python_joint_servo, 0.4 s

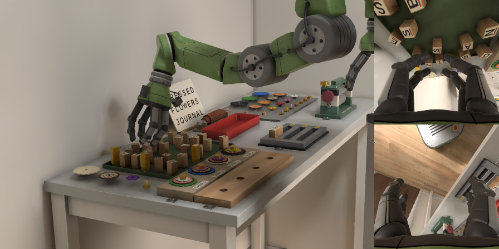R joints -10 -62 96 84 107 163 47, 341 -153 177, 0 0 -100, 34 94 0, 126, tips 18 -74 147, 18 74 147, -18 74 147, -18 -74 147. L joints 30 -15 69 47 17 -120 31, 407 499 75, -16 37 -91, -92 -39 0, 27, tips 18 21 147, 18 -21 147, -18 -20 147, -18 20 147. Torso joints 730. Base. Camera -1139 847 497, 93 -28 -24, -30 -95 -3
right.servo_j([-0.169, -1.075, 1.669, 1.464, 1.862, 2.842, 0.812])
right.gripper.move(0.126)
right.move_thumb(0.018, -0.074, 0.147)
right.move_index(0.018, 0.074, 0.147)
right.move_middle(-0.018, 0.074, 0.147)
right.move_ring(-0.018, -0.074, 0.147)
left.servo_j([0.516, -0.262, 1.201, 0.821, 0.296, -2.093, 0.538])
left.gripper.move(0.027)
left.move_thumb(0.018, 0.021, 0.147)
left.move_index(0.018, -0.021, 0.147)
left.move_middle(-0.018, -0.020, 0.147)
left.move_ring(-0.018, 0.020, 0.147)
torso.move(0.730)
base.move(0.000, 0.000, 0.000)

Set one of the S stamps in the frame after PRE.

right.servo_j([-0.168, -1.074, 1.669, 1.463, 1.862, 2.842, 0.812])
left.servo_j([0.515, -0.254, 1.152, 0.813, 0.262, -2.028, 0.521])
left.gripper.move(0.022)
left.move_thumb(0.018, 0.017, 0.147)
left.move_index(0.018, -0.018, 0.147)
left.move_middle(-0.018, -0.017, 0.147)
left.move_ring(-0.018, 0.017, 0.147)
